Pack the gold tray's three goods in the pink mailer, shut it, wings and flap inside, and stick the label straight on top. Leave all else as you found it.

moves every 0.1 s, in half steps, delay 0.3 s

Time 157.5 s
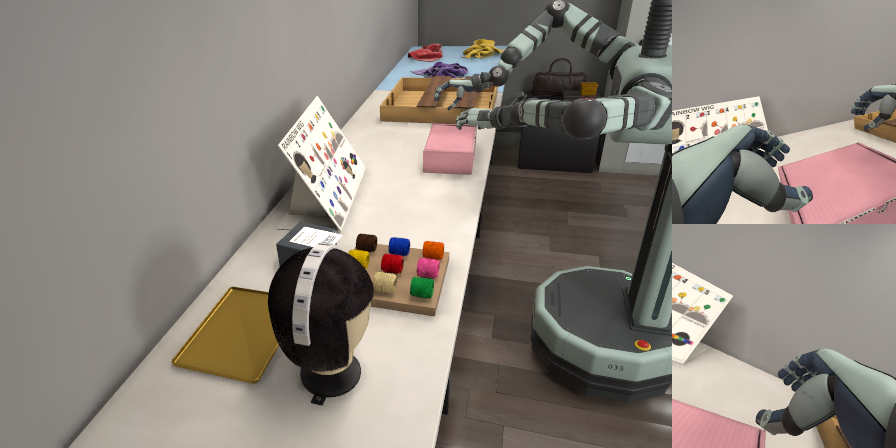C531 R582650698436576492432448551045t513511604i517568605m504568605r490568602e678587717 L594646636494565576594529482044t513489604i517431605m504433605r490432602e635607526

R465506469518528509500 L479480459507508478500t500496500i500505500m500505500r500505500
R468508472517526507500 L480482462507508478500t500496500i500505500
R485504483511518505500 L488488478504504486500t500496500i500504500
R498502496 Lt500493499i500505499m500503499
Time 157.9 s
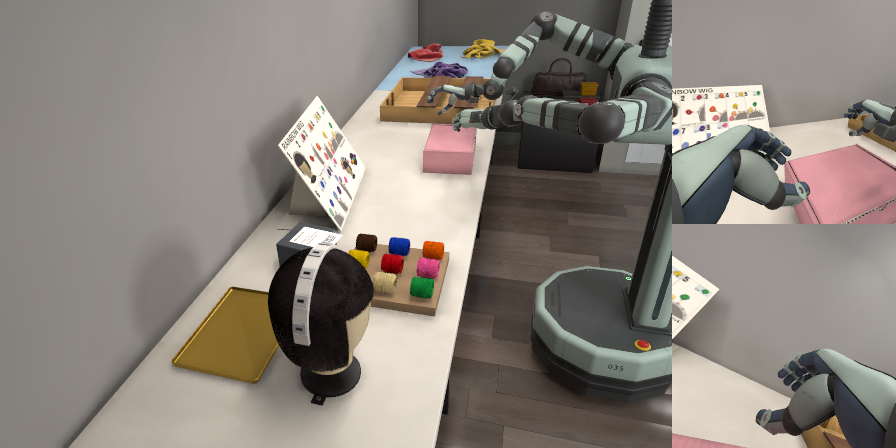C531 R573651691432571517447436556045t513511604i517568605m504568605r490568602e663597701 L589642627509561579596514478034t513484604i517437605m504439605r489438602e640608519

R504498505502502501500 Lt501484496i500509498m500505498
Lt500501500i501500500m499500500
Lt499504501i500497501m500498501
Lm500497501
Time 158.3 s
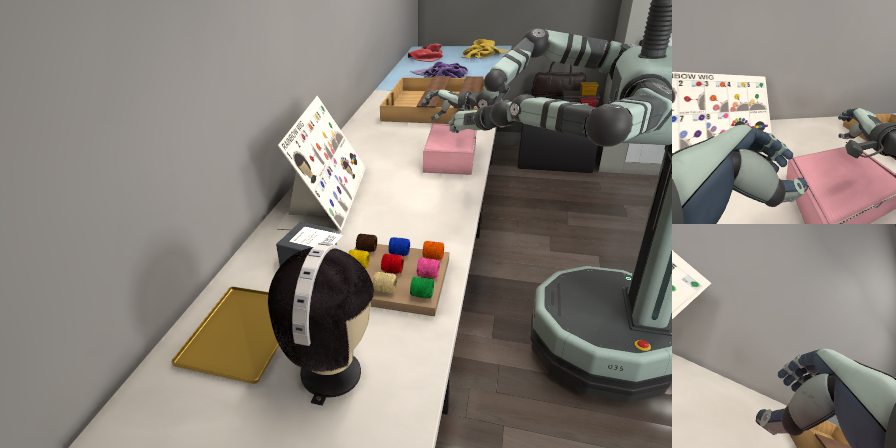C531 R570652689432568529455431556045t513511604i517568605m504568605r490568602e659603695 L587640623516557580597507476023t513478604i517443605m504443605r489441602e642608518

hold
Lt500501500
R505500503 L504498505
hold
